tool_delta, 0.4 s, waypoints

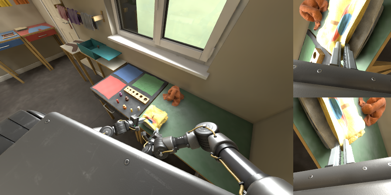R 72 719 239, 28 53 80, 53 -78 33, 7. L -24 719 320, 70 51 49, -18 80 -58, 7. Base. Head 22 53. Camera 787, 0 80 60, 100 0 0

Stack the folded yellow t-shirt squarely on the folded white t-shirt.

R499497500500501501501 L499502501500500500499 B500500500 E499500
